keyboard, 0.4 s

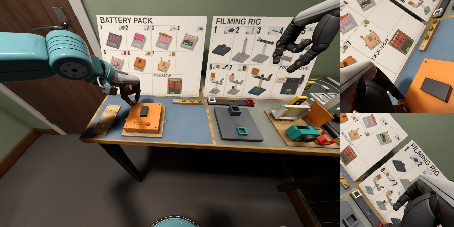R 280 126 276, 0 100 0, -15 0 99, 16, tips 15 25 125, 15 69 126, 6 43 74. L -136 292 319, -1 100 0, -49 -1 -87, 3, tips 16 -34 124, 16 -59 126, 6 -44 63. Base. Head -9 49. Camera 343, 0 75 66, 100 0 0

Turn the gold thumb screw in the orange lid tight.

L> d1 f1 e35 x3 thumb 0 2 1 index 1 0 0 middle 0 -1 -1
